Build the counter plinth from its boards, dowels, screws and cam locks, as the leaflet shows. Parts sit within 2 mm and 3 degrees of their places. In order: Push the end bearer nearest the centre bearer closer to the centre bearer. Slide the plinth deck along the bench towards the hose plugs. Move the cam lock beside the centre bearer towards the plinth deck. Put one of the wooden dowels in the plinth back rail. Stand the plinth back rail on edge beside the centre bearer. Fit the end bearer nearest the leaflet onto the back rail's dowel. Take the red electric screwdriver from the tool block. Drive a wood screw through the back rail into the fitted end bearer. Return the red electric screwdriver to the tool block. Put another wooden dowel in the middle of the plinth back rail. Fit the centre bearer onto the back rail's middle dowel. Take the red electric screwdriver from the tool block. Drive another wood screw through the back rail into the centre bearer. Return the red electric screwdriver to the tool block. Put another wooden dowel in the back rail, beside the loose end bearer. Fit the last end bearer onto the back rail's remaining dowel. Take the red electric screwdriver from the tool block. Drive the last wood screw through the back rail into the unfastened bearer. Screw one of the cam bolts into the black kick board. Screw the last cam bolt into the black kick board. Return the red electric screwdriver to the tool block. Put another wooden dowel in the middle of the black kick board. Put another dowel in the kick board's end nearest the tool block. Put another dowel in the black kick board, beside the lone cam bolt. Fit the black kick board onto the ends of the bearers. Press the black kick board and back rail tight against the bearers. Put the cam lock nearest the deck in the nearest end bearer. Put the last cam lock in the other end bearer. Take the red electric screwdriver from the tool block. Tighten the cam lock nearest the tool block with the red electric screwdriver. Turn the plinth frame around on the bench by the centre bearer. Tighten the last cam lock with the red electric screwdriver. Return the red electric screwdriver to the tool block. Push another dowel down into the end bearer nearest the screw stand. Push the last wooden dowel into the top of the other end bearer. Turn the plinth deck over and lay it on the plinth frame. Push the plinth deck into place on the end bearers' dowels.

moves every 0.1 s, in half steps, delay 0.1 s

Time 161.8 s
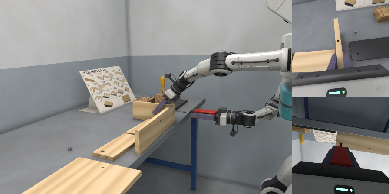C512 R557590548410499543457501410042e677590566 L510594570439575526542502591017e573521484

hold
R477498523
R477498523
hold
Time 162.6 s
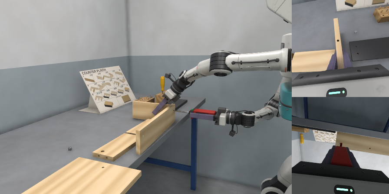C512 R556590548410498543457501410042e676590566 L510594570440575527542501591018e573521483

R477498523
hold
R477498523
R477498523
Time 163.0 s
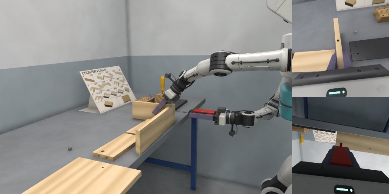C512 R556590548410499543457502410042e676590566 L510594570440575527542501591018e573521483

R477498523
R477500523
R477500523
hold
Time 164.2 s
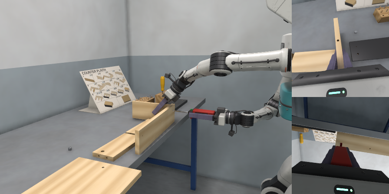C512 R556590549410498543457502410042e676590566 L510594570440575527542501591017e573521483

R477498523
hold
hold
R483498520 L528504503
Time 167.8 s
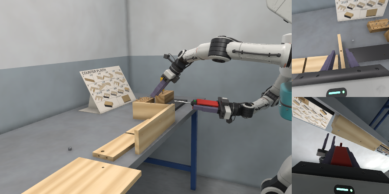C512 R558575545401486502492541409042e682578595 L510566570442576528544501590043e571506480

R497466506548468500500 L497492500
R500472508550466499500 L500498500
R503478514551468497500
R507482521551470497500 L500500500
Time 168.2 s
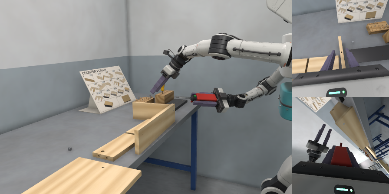C512 R558569547403489477510567427042e682567607 L509564570442576528543501590043e571505480

R508486525550472496500
R508490531548474495500
R510494533542478495500
R511498537541480493500e518488507
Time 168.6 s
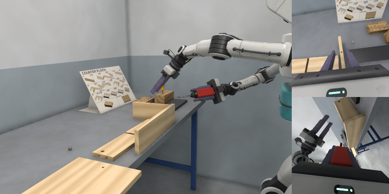C512 R559566552411505455525589461042e685552618 L509564570441576528543501590043e571505480

R514502545544480493500e514482509
R517502557547480490500e508464517
R521500567550480487500
R525504579554480483500
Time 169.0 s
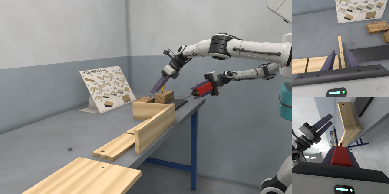C512 R562566562420526446533594497042e688547620 L509564570441576528543501590043e571505480

R529502589555480482500
R534502596554482480500
R539502602551484478500
R542500605547486476500
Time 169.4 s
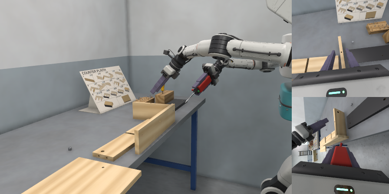C512 R569567584435561454543579544042e687534624 L509564570441576528543501590043e571505480

R545498605544488476500
R549496603540492475500
R555492601535496473500
R558490598531496472500
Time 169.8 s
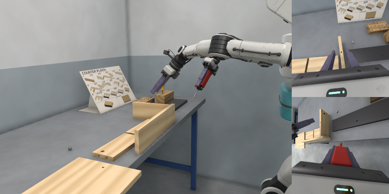C512 R578566604449581470549556567042e686528625 L509564570441576528543501590043e571505480

R560488595527498470500e494466503
R566488592524500470500
R570486588521500470500
R575486581516502470500
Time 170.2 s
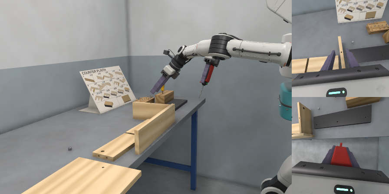C512 R594563628470595490557526578042e685520626 L509564570441576528543501590043e571505480

R577484575513502470500
R579482571510504470500
R582482565507504470500
R569486553504504476500
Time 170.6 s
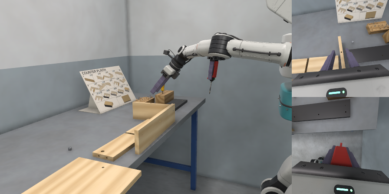C512 R611559644491600498562507578042e685516626 L509564570441576528543501590043e571505480

R538494527503502486500
hold
hold
hold
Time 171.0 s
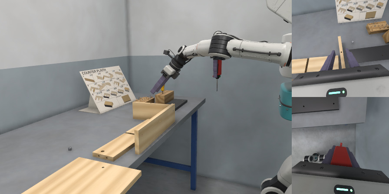C512 R618558650500600500563500577042e685515626 L509564570441576528543501590043e571505480

hold
hold
R500498500
L503500500
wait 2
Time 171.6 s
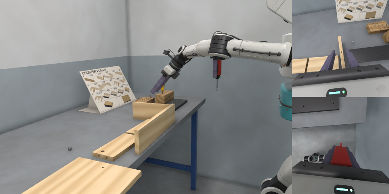C512 R618558650500600500563500577042e685516626 L510564570442576528543501590043e571505480

hold
B504500500
B513500500
B524500500
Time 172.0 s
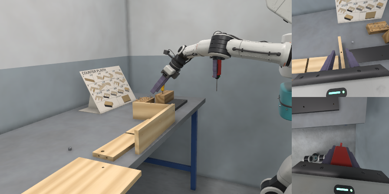C512 R616558651500600500563500577042e683516627 L508564571441576528543501590043e569505481

B534500500
L497502500 B543500500
B550500500
B556500499
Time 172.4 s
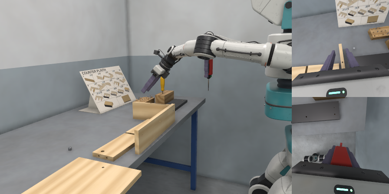C512 R600558659500600500563500577042e667516635 L492564579441576528543501590043e553505488

B561500499
B565500500
B567500500
B566500500
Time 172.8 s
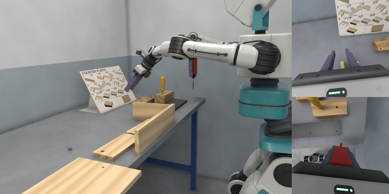C512 R578558670500600500563500577042e648516644 L470564590441576528543501590043e535505498

B563500500
B560500500
B555500499
B548500499
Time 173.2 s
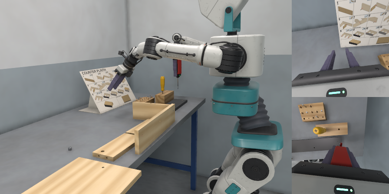C512 R553558682500600500563500577042e622515657 L445564602442576528544501590043e509505511

B540500500
B530500500
B520500500
B510500500
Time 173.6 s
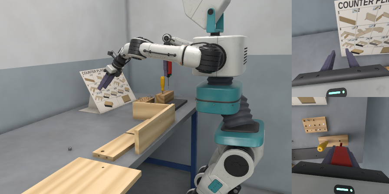C512 R538558689501600500564500577042e606515665 L430564610442576528544501590043e493505519

hold
hold
hold
hold
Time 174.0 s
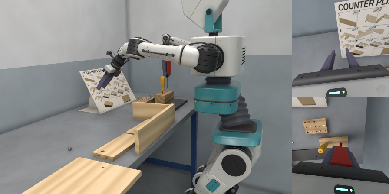C512 R538558690500600500564500577042e604515666 L429564610442576528544501590043e491505520

R500500500
R497512500
R494522500
R494522500
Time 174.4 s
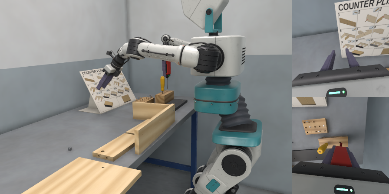C512 R537560690500600500564500577042e604516666 L429564610442576528544501590043e491505520

R499514499
hold
R500498500
hold
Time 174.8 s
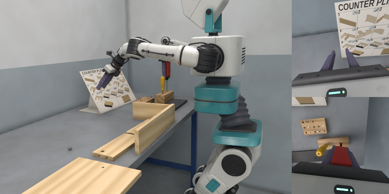C512 R537563690500600500564500577042e605517666 L429564610442576528544501590043e490505520

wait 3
R501496499
hold
R501496499
hold
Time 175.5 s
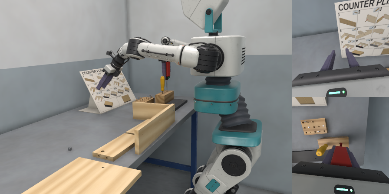C512 R537563690500600500564500577042e605517666 L429564610442576528544501590043e490505520

hold
R500502500
R500506500
R501508499
R501508499
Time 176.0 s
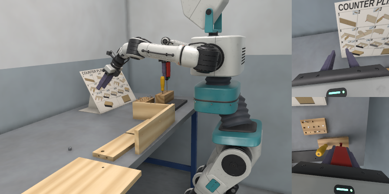C512 R537564690500600500564500577042e605518666 L429564610442576528544501590043e490505520

R500508500
R500506500
R500502500
hold
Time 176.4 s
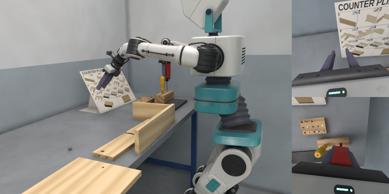C512 R537566690500600500564500577042e605518666 L429564610442576528544501590043e490505520

hold
R500520500
R500544500
R500552500
R501548499
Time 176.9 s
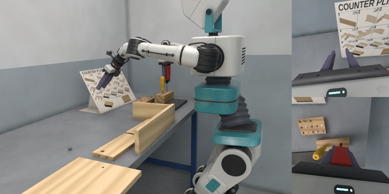C512 R537571690500600500563500577042e606520666 L429564610442576528544501590043e490505520

R501536499
R500524500500500500524
R500510500
hold
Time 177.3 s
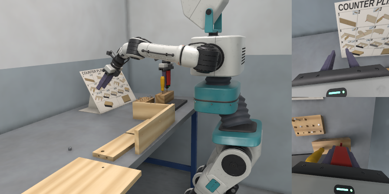C512 R537580690500600500564500577042e607522666 L429564610442576528544501590043e490505520

hold
hold
hold
hold
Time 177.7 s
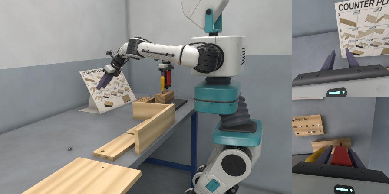C512 R537580690500600500564500577066e607522666 L429564610442576528544501590043e490505520

hold
R500466500 L531512534504514504476
R500432500 L561524567511530509500
R500418500 L573530577513534510500
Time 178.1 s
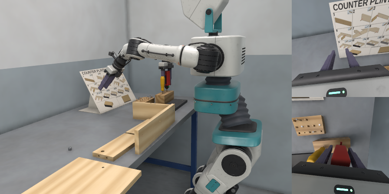C512 R537572690500600500563500577066e606520666 L436567618443573537553499585043e490506520

R500420500 L572528575513534510500
R500420500 L573530577511534511500
R500420500e486456497 L575528575511534511500
R500418500e490442496 L575528575511536509500
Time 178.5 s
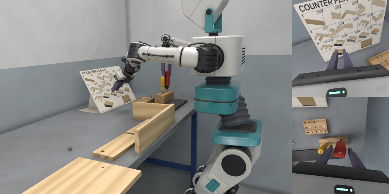C512 R537555690500600500563500577066e603513666 L451573634449565557573498568019e492511523

R500420500e486444494 L573528574511536509500
R500450500e494466494 L573528574513534510500
L576528574513534510500
L576528574513534510500
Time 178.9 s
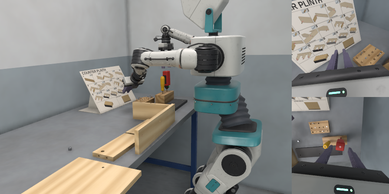C512 R537543690500600500563500577066e602505665 L466579649460557572587498549019e495517528

R500502500 L570524568513532510500
L542514540508520506500
L513504513
L499500501500500500500
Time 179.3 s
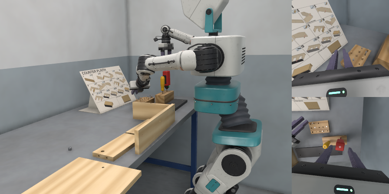C512 R537544690500600500563500577066e601505665 L478583660472550582595501532019e501525534

hold
hold
hold
hold
B495500500
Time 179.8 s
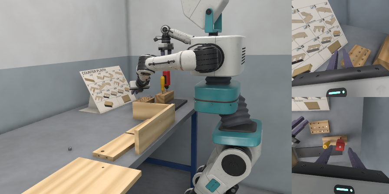C512 R537544690500600500563500577066e601505665 L477583660472550582595501532019e501525534

B484500500
B472500500
B469500500
B478500500
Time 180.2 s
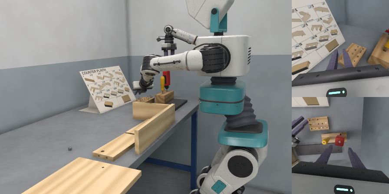C512 R546543685500600500564500577066e610505661 L487582656472550582595501532019e510525530

hold
L496506501
hold
hold
